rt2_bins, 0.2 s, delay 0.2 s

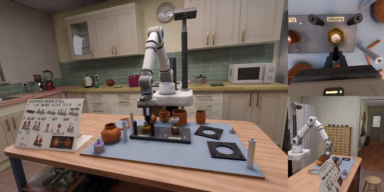R 559 -45 89, 0 0 -100, 9 -100 0, 18. Base. Camera 1360 196 402, -93 -30 -20, -29 95 -7

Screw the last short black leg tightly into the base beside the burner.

0 128 128 128 128 128 205 178 128 128 128
